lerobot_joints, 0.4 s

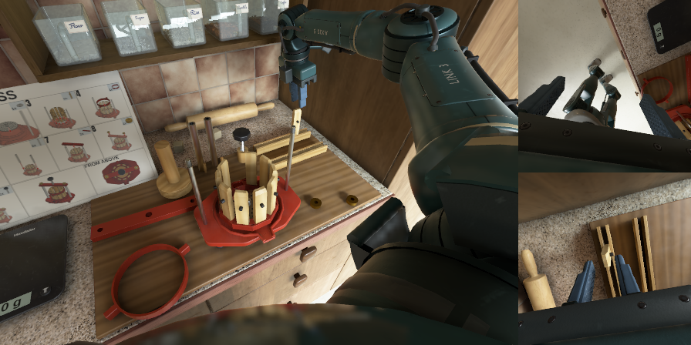R joints 104 52 -117 50 -85 84 -84, 543 -547 1063, -2 -20 -98, -99 17 -1, 30. L joints 134 71 -94 127 -55 111 -78, 282 281 1244, 0 0 -100, 65 -76 0, 110. Torso joints 479. Base. Head -38 45. Camera 94 -50 1410, 56 -44 -70, -61 -79 0
{"right_j1.pos": 103.8, "right_j2.pos": 51.9, "right_j3.pos": -116.7, "right_j4.pos": 50.1, "right_j5.pos": -84.9, "right_j6.pos": 84.0, "right_j7.pos": -83.6, "right_grip.pos": 27, "left_j1.pos": 134.0, "left_j2.pos": 71.2, "left_j3.pos": -93.9, "left_j4.pos": 126.6, "left_j5.pos": -54.6, "left_j6.pos": 110.8, "left_j7.pos": -78.1, "left_grip.pos": 100, "t1.pos": 478.9, "forward.pos": 0.0, "left.pos": 0.0, "turn_left.pos": 0.0, "pan.pos": -37.8, "tilt.pos": 44.6}

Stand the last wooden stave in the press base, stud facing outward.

{"right_j1.pos": 100.2, "right_j2.pos": 51.4, "right_j3.pos": -119.1, "right_j4.pos": 50.0, "right_j5.pos": -83.1, "right_j6.pos": 78.6, "right_j7.pos": -83.1, "right_grip.pos": 27, "left_j1.pos": 134.0, "left_j2.pos": 71.2, "left_j3.pos": -93.9, "left_j4.pos": 126.7, "left_j5.pos": -54.6, "left_j6.pos": 110.7, "left_j7.pos": -78.0, "left_grip.pos": 100, "t1.pos": 479.3, "forward.pos": 0.0, "left.pos": 0.0, "turn_left.pos": 0.0, "pan.pos": -37.8, "tilt.pos": 44.6}
